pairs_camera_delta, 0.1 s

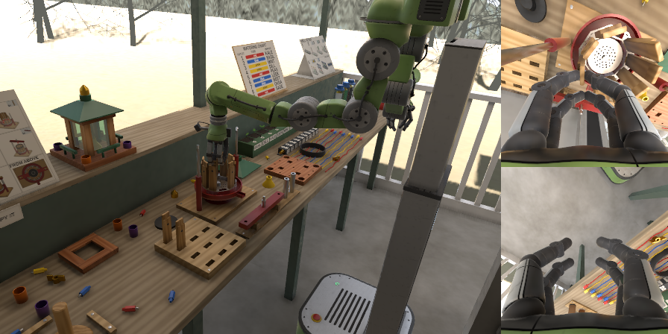R 743 -201 1797, -5 90 44, -98 4 -18, 35, tips 18 -26 147, 18 26 147, -18 26 147, -18 -26 147. L -121 -22 1331, -4 90 43, 26 -40 88, 2, tips 18 5 147, 18 -13 147, -18 -5 146, -18 6 146. Base. Camera 785, 5 -90 -44

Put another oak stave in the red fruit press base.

R: position x=+0 y=+0 z=+0 rotation rx=+0.1 ry=+0.0 rz=+0.0 grip=+1 thumb thumb_x=+0 thumb_y=-1 thumb_z=+0 index index_x=+0 index_y=+0 index_z=+0 middle middle_x=+0 middle_y=+0 middle_z=+0 ring ring_x=+0 ring_y=-1 ring_z=+0 | L: position x=+0 y=+8 z=+4 grip=-2 thumb thumb_x=+0 thumb_y=-10 thumb_z=-4 index index_x=+0 index_y=+15 index_z=-6 middle middle_x=+0 middle_y=+12 middle_z=-6 ring ring_x=+0 ring_y=-11 ring_z=-5 | base forward=+0 left=+0 turn_left=+0.0
